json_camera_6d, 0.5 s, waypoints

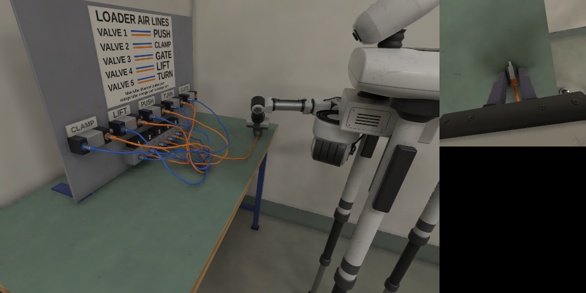R 212 -70 1264, 14 57 81, 95 16 -28, 22. Base. Camera 503, 2 -90 -44
{"arm": {"position": [0.212, -0.070, 1.264], "rotation": [0.289, -0.803, 0.522, 0.947, 0.160, -0.278], "gripper": 0.022}, "base": [0.000, 0.000, 0.000]}

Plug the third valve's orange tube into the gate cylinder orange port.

{"arm": {"position": [0.210, -0.080, 1.260], "rotation": [0.287, -0.801, 0.525, 0.948, 0.157, -0.278], "gripper": 0.000}, "base": [0.000, 0.000, 0.000]}
